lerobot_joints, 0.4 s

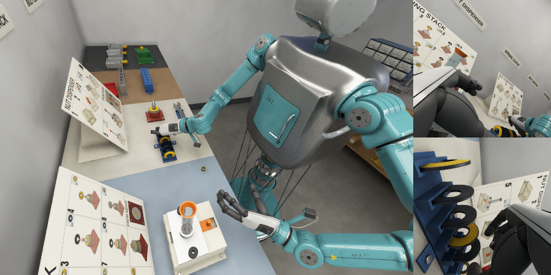R joints 36 13 -51 92 -34 -96 29, 535 -204 52, 14 -71 -69, 98 0 20, 33, tips 15 14 109, 15 80 110, 6 43 74. L joints -1 68 -31 106 17 38 112, 394 224 155, 3 -100 -6, -98 -2 -21, 96, tips 15 12 123, 21 -106 124, 4 -106 125. Torso joints 346. Base. Camera 631 441 641, -32 -65 -69, -93 36 10
{"right_j1.pos": 35.6, "right_j2.pos": 12.6, "right_j3.pos": -51.1, "right_j4.pos": 92.3, "right_j5.pos": -33.6, "right_j6.pos": -95.7, "right_j7.pos": 29.3, "right_grip.pos": 34, "right_thumb_x.pos": 15.2, "right_thumb_y.pos": 14.3, "right_thumb_z.pos": 108.8, "right_index_x.pos": 15.4, "right_index_y.pos": 80.2, "right_index_z.pos": 109.9, "right_middle_x.pos": 6.1, "right_middle_y.pos": 43.5, "right_middle_z.pos": 73.9, "left_j1.pos": -0.7, "left_j2.pos": 68.3, "left_j3.pos": -31.0, "left_j4.pos": 106.2, "left_j5.pos": 17.1, "left_j6.pos": 37.7, "left_j7.pos": 112.0, "left_grip.pos": 100, "left_thumb_x.pos": 15.1, "left_thumb_y.pos": 11.9, "left_thumb_z.pos": 123.1, "left_index_x.pos": 21.2, "left_index_y.pos": -105.6, "left_index_z.pos": 124.3, "left_middle_x.pos": 4.1, "left_middle_y.pos": -106.2, "left_middle_z.pos": 125.3, "t1.pos": 345.9, "forward.pos": 0.0, "left.pos": 0.0, "turn_left.pos": 0.0}

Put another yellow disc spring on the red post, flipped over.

{"right_j1.pos": 34.5, "right_j2.pos": 11.8, "right_j3.pos": -51.7, "right_j4.pos": 88.5, "right_j5.pos": -34.7, "right_j6.pos": -92.8, "right_j7.pos": 32.2, "right_grip.pos": 34, "right_thumb_x.pos": 15.3, "right_thumb_y.pos": 14.5, "right_thumb_z.pos": 108.4, "right_index_x.pos": 15.4, "right_index_y.pos": 79.8, "right_index_z.pos": 109.5, "right_middle_x.pos": 6.1, "right_middle_y.pos": 43.6, "right_middle_z.pos": 73.7, "left_j1.pos": -0.8, "left_j2.pos": 68.3, "left_j3.pos": -31.0, "left_j4.pos": 106.3, "left_j5.pos": 17.1, "left_j6.pos": 37.7, "left_j7.pos": 112.0, "left_grip.pos": 100, "left_thumb_x.pos": 15.1, "left_thumb_y.pos": 11.9, "left_thumb_z.pos": 123.1, "left_index_x.pos": 21.2, "left_index_y.pos": -105.6, "left_index_z.pos": 124.3, "left_middle_x.pos": 4.1, "left_middle_y.pos": -106.1, "left_middle_z.pos": 125.3, "t1.pos": 345.9, "forward.pos": 0.0, "left.pos": 0.0, "turn_left.pos": 0.0}
